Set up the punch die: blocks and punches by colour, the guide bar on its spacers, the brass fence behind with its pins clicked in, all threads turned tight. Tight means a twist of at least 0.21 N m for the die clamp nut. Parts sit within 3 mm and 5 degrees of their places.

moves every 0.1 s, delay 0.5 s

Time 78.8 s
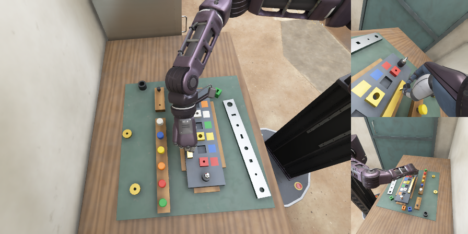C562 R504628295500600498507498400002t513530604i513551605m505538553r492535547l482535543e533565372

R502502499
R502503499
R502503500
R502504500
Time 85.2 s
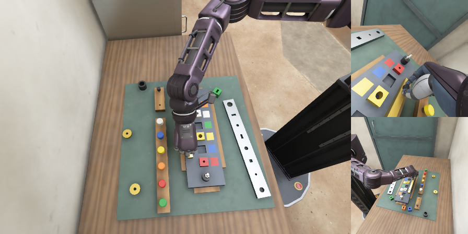C562 R504633294500600500508500400003t512528605i513551607m506536562r492534555l482533550e533567370

hold
Rt500502500i500497500
Rt500500501i500499500m500500501l500500501
Rt500498500i500502500
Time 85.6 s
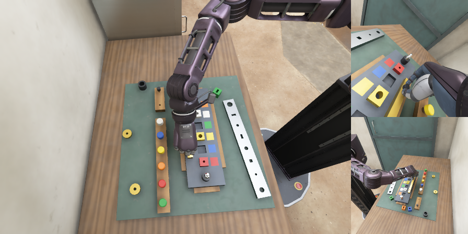C562 R504633294500600500508500400003t513528604i513551605m506536560r492534553l482533548e533567370

Rt500496499i500504499
Rt500495499i500504499
Rt500497500
Rt500498500i500503500m500500502r500500502l500500501
hold
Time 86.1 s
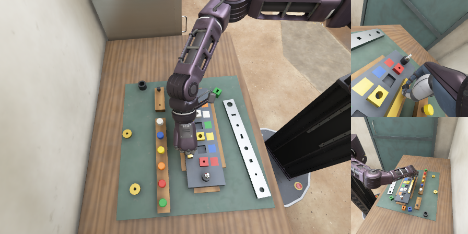C562 R504633294500600500507500400004t513527605i513552606m506536559r492534552l482533547e533567370

Rt500499500l500500501
Rm499500502r500500502l500500501
R502498499t500499501l500500501
R501495499
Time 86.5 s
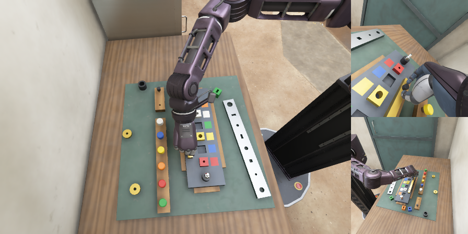C562 R504633294500600500507500400011t512523604i513556605m506536560r492534552l482533548e533567371

R501492499
R501489500e500492502
R500489502e501490504
R497489507500501500500
R494491515500502500500
R489493525500503500500
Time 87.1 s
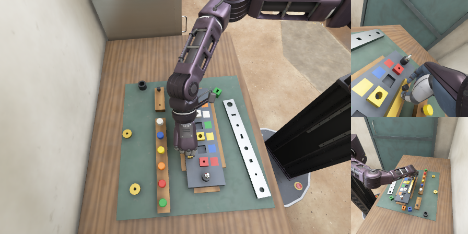C562 R504632294500600500508500400013t512522604i513558605m505536562r492534555l482533549e533567371

R484495535500504500500
R480497542500505500500
R478498546500506500500
R478499548500507500500e510501523
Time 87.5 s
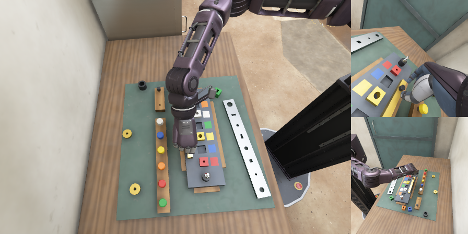C562 R504628295500600500507500400013t512522605i513558605m505536562r492534555l482533549e533564372

R478500548500507500500e510499520
R477500548500507501500
R478501547501507500500
R478502546501507500500
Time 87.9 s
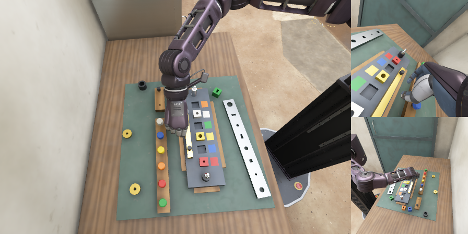C562 R497626309500600500501500400013t512522605i513558605m505536562r492534555l482533549e536564380

R479503544501506500500
R482505538500504501500
R486507529500503501500
R491509518
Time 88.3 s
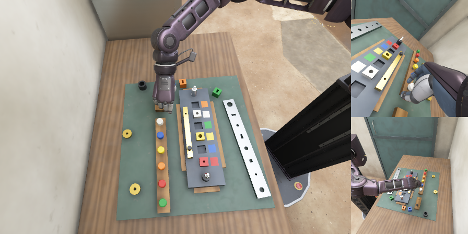C562 R488626329500600499492499400013t512522605i513558605m505536562r492534555l482533549e540565389

R496508509501502500500
hold
hold
hold
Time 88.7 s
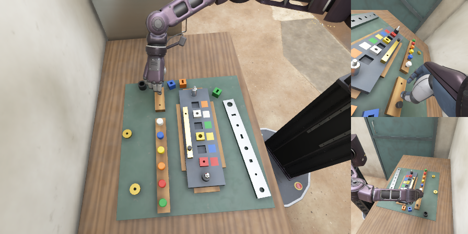C562 R480627348500600499484499401013t512522605i513558605m505536562r492534555l482533549e542567391

hold
R501504499500499500500
R501508499
R501513498
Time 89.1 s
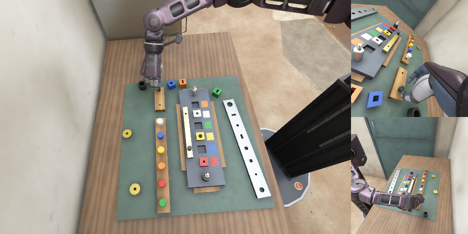C562 R477631353500600500481500402013t512522605i513558605m505536562r492534555l482533549e542569390

R501514499
hold
R501502499
hold
Rt500506500i499496500
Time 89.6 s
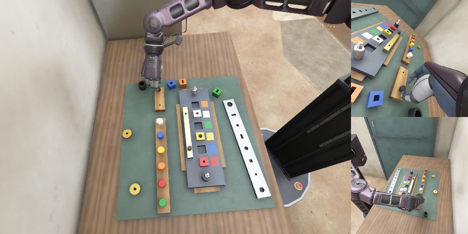C562 R477632353500600500482500402013t512522605i513558605m505536562r492534555l482533549e541571389

hold
Rt500506500i500496500
Rt500505500i500495500
Rt500505500
Ri500495500
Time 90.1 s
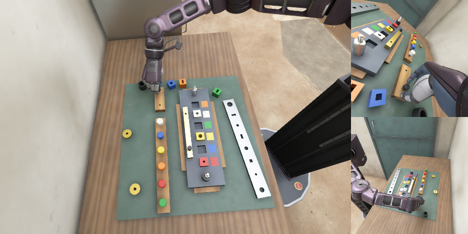C562 R477636353500600500482500402013t512522605i513558605m505536562r492534555l482533549e541573388

Rt501506498i501494498
Rt501512495i502489496m500500498r500500498l501500498
Rt502517493i503484494m500500497
Rr500500497
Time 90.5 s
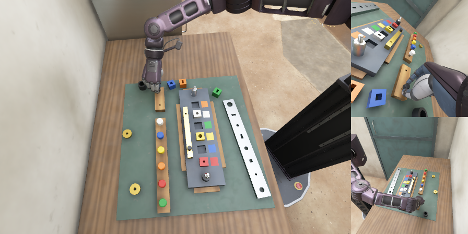C562 R477636353500600500482500402004t512528605i513553605m505536562r492534555l482533549e541573388

R502498500t502517494i503484494m500500497l500500498
R502495500t502516494r500500498e499495501
R501490500m500500497r500500498l500500498
R501485499
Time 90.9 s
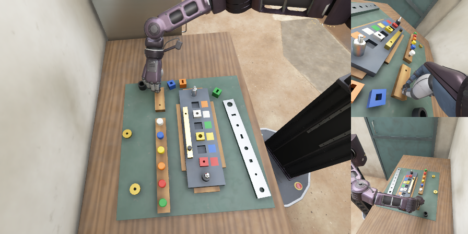C562 R477636353500600500482500402002t513530605i513551605m505536562r492534555l482533549e541573388

R505481496m500500497r499500498l501501498
R510478491
R518477483500497500500t503516494m501500498r500500498l500501498
R527480473500492500500
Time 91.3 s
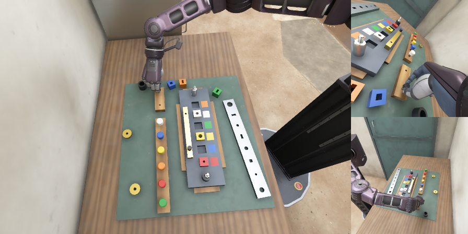C562 R477636353500600500482500402000t512531604i515551606m505537558r492534552l482533546e541572388

R533486465500488500500t504516494m500501498r500501499
R537491461500486500500e500492502
R536496463500487500500
R533501467499489500500
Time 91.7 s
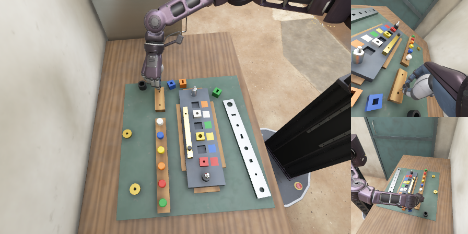C562 R479629351500600500482500402000t512531604i515551606m505537555r492533550l483534544e542568391

R526505474499492499500r500501499l500501500
R519507481
R511506488
hold
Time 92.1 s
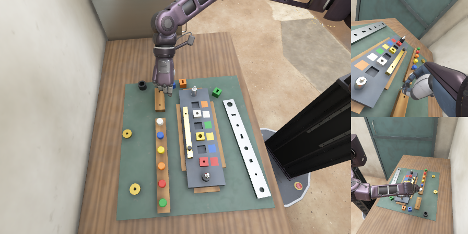C562 R491623338499600500496500400001t513531604i515551606m505537553r492534548l482534543e544564394

R502500499
hold
Rt504516494r499501499
hold
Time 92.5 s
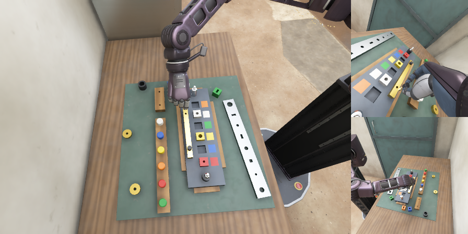C562 R501624327500600500508500400001t513531604i515551606m505538553r492535548l482535543e543564393

R500500500499500499500
R499501500497501499500
R499503500
R500504500
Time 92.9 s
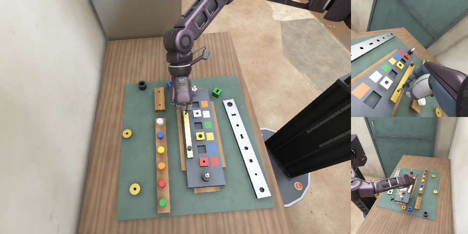C562 R502625326500600499508499400001t513531604i515551606m505538553r492535547l482535543e543564393

R501503499
R501503499
R501503499
R501503500
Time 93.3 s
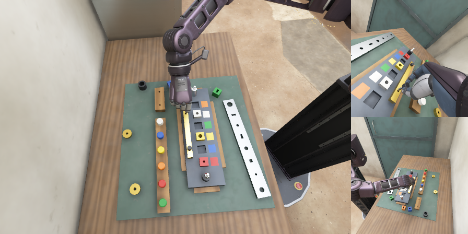C562 R502625326501600498507497400001t514531604i515551606m505538553r491536547l482535543e543565393

R501503500
R501503500
hold
hold
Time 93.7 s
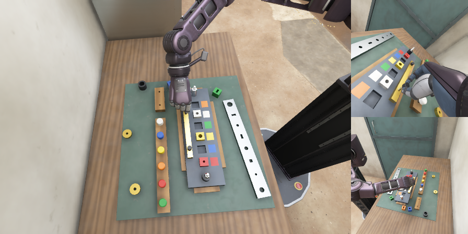C562 R501627326501600497507497400001t514531604i515551606m505538553r491536547l482535543e543566393

hold
R501502499
R501504500t504516494i500483493
R501505500
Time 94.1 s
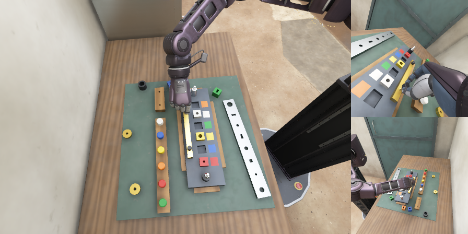C562 R501629326501600497507497400001t514531604i515551606m505538553r491536547l482535543e543566393

R501506500
R501506499t501516494i502485495
R501506499
hold
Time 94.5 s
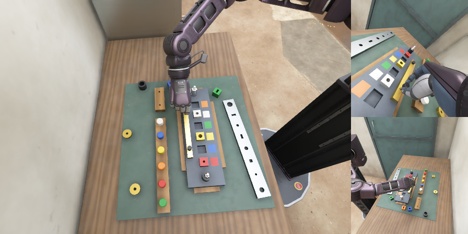C562 R501629326501600497507496400001t514531604i515551605m505538553r491536547l482535543e543567393

Rt499512496i502488496
R502501500t500504499i501496499
R501500500t500499500i500501500
R501499499t500497500i500503500
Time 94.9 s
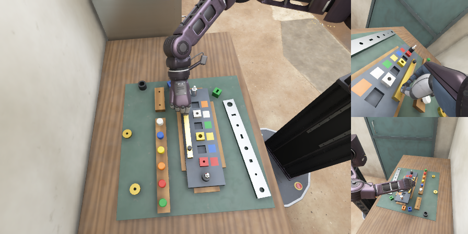C562 R501631326501600496507496400001t518530605i513551605m505537553r491536547l482535543e543568392

R502497499501499500500t500495500i500504500
R503493498502499500500t498491500i500506500m500501503r500499504l500499501
R504488498503500501500t496493500i499503500m500499503r500499503l500498505e499490500
R503487501503500501500t496496500i500501500m500498506r500498506l500499503
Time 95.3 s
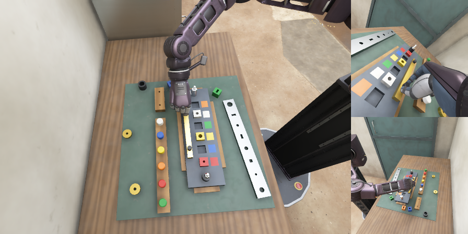C562 R501631326501600496507496400002t517530605i513552605m505537553r491536547l482535543e543568392

R501489505m500499506r500500503
R500495510r500500503l500500501
R499499512t499500500m500501503
Rm500500502r500500502l501500501
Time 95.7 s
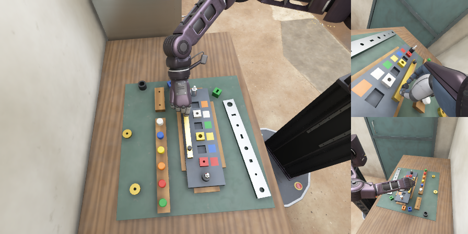C562 R502630326501600498508498400012t517523605i513557606m505538554r491535549l482534544e543567392

R501500502l501500501
Rm500500501l501500501
Rr500500501l500500501
Rl500500501
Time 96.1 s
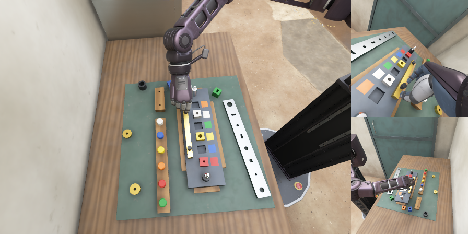C562 R502626329501600501507500400013t513521605i513558606m505536560r491534553l481534547e544564394

R501500500r500499501l500500501
R501502500499500501500
R500504499
R501506499
R501506499
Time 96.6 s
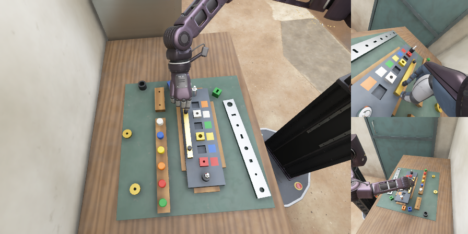C562 R502627330501600500508500400013t513521605i513557606m505536562r491534555l482533549e545564395

R501508500
R500510500
R499511501i499501500
R499512501
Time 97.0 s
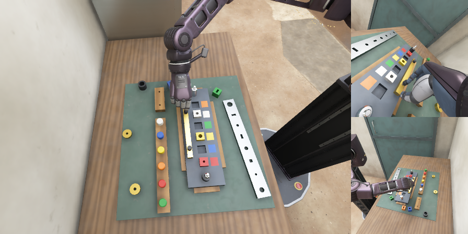C562 R502628330500600499508499400013t513521605i513557606m505536562r491534556l482533549e545565395

R500512500i499502501
R500510500
hold
Ri500503501
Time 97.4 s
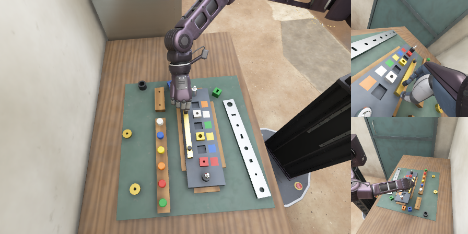C562 R502629330499600498508499400012t513521605i513556605m505536562r491534556l482533549e544566395

hold
hold
R501505501i499504501
R501501501
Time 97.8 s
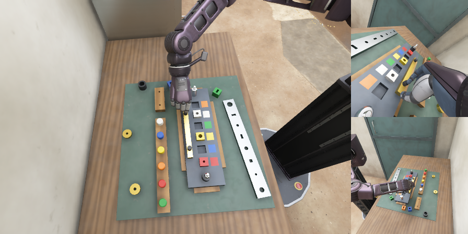C562 R502630329499600498508498400013t513521605i513556605m505536562r491534556l482533549e544567394

R501498500
R501495499
R502495494
R503497489i500499500
R503501488i501498500
R502505490
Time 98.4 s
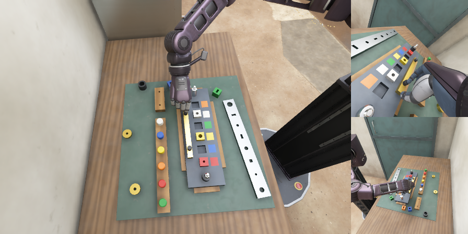C562 R502630330500600499508499400014t513521605i512558606m505536562r491534556l482533549e544567395

R501509495
R501511498i500499499
R501508499
hold
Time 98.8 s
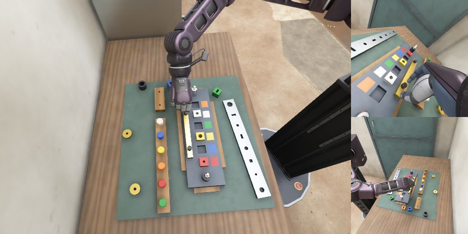C562 R502629327500600499508500400014t513521605i512559606m505536562r491534556l482533549e544566394

hold
Rt500506500i500496500l501499501
hold
hold
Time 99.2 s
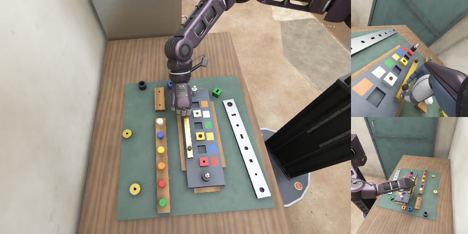C562 R502633326500600500508500400013t513521605i513557605m505536562r491534556l482533549e543567392

Rt500505500i500496500
Rt500505500i500496500
Rt500505500i500496500
Rt500503499i500497499
Rt500505498i500496499m500500498r500500498l500500498
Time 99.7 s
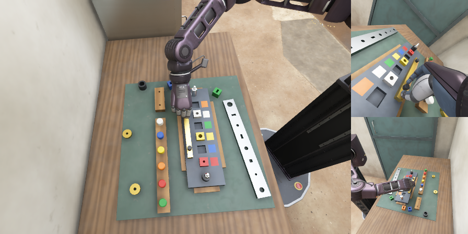C562 R502633326500600500508500400008t513525605i513554605m505536562r491533556l482533550e543568392

Rt500507498i501493499m500500497
R501499499r500500497l500500498
R501498499i501494498m500500497l500501498
hold
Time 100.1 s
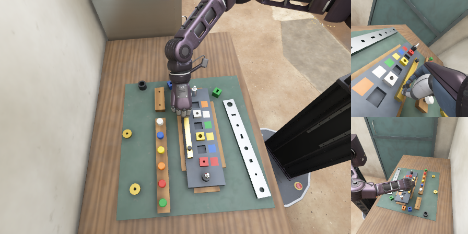C562 R502633326500600500508500400003t513528605i513552605m505537562r491533556l482532550e543568392

Rr500501498
R501498500
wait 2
Rt500503499i500497499
Rt500499500i500499500
Rt500498500i500502500
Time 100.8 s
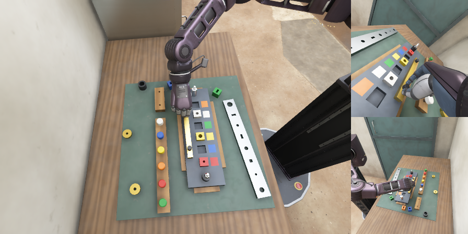C562 R502633326500600500508500400003t512529605i513551605m505537558r491534552l482534547e543568392

Rt500496500i500504500
Rt500492500i500507500m500500501r500500501l500500501
Rt500494500i500505500m500500502r500500502
Ri499502500m500499503r500499502
Rt500500499r500500502l500500501
Ri500499500m500500502r500500502l500500501
Rl500500501
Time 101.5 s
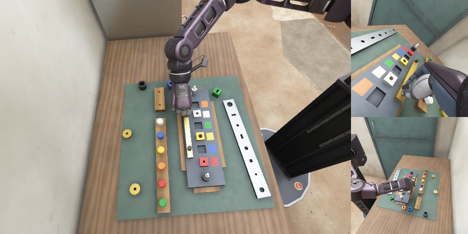C562 R502633326500600499508500400006t512527605i513553606m505537558r491534551l482534547e543568392

hold
Rm500501501r500500501l501500501
R501498499
R501495499m500500501e500495501
R501492499l500499501e500493501
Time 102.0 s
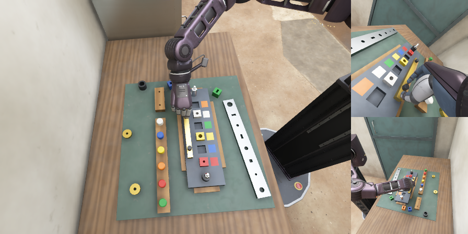C562 R502633326500600500508500400013t512522604i513558606m505536561r492534555l481534549e543568392

R501489499
R500487503500503500500t500498500i500502499
R497486510500510500500
R494486517500515500500i500501500
R493489521500518500500
R492492522500520500500
